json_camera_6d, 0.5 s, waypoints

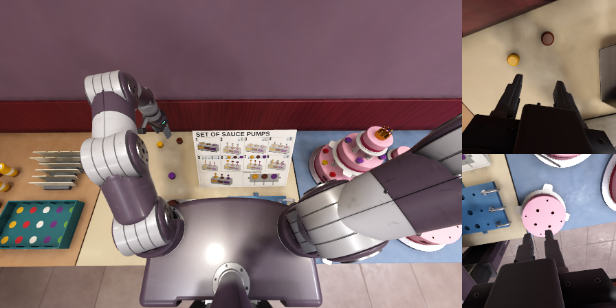R 413 147 559, 0 47 88, 100 -1 0, 21. L -320 -101 878, 1 47 88, 88 41 -23, 52. Base. Head 0 62. Camera 881, 0 -47 -88
{"right": {"position": [0.413, 0.147, 0.559], "rotation": [-0.005, -0.882, 0.471, 1.000, -0.006, -0.001], "gripper": 0.021}, "left": {"position": [-0.320, -0.101, 0.878], "rotation": [0.470, -0.780, 0.413, 0.882, 0.409, -0.233], "gripper": 0.052}, "base": [0.000, 0.000, 0.000], "head": [0.000, 1.081]}

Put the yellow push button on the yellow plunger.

{"right": {"position": [0.413, 0.147, 0.559], "rotation": [-0.005, -0.882, 0.471, 1.000, -0.006, -0.002], "gripper": 0.021}, "left": {"position": [-0.386, -0.068, 0.974], "rotation": [-0.005, -0.881, 0.473, 1.000, -0.010, -0.007], "gripper": 0.052}, "base": [0.000, 0.000, 0.000], "head": [0.001, 1.081]}
